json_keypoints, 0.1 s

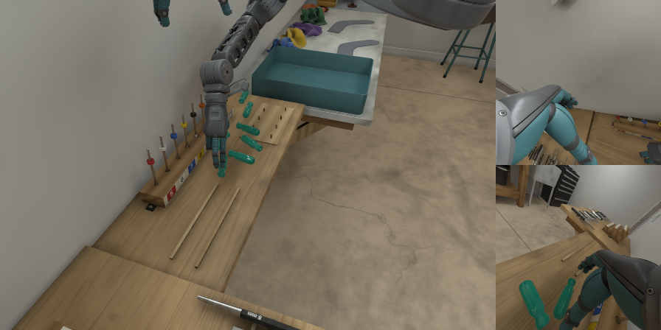R 444 -132 66, 0 0 -100, 43 90 -1, 96, tips 15 -12 123, 24 106 124, 6 107 125, -10 40 66. L 514 -7 492, 0 0 -100, -100 0 0, 96, tips 15 12 123, 21 -106 124, 4 -106 125, -13 -107 122. Base. Camera 669 602 667, -30 -70 -65, -92 39 0
{"right": {"points": [443.9, -131.8, 186.1, 418.9, -184.8, 66.5, 468.3, -79.9, 65.8], "thumb": [15.0, -12.3, 122.6], "index": [23.7, 105.6, 124.0], "middle": [6.5, 106.8, 125.2], "ring": [-10.1, 39.9, 65.7]}, "left": {"points": [514.4, -6.8, 612.4, 456.4, -6.9, 492.4, 572.4, -6.9, 492.4], "thumb": [15.1, 12.0, 123.1], "index": [21.1, -105.7, 124.2], "middle": [4.0, -106.3, 125.3], "ring": [-12.5, -106.9, 121.6]}, "base": [0.0, 0.0, 0.000]}

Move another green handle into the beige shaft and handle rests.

{"right": {"points": [438.3, -140.3, 188.1, 413.3, -193.2, 68.4, 464.6, -89.3, 67.9], "thumb": [14.9, -12.9, 122.9], "index": [23.7, 106.1, 123.9], "middle": [6.4, 107.1, 125.1], "ring": [-10.1, 39.9, 65.6]}, "base": [0.2, 0.1, 0.000]}
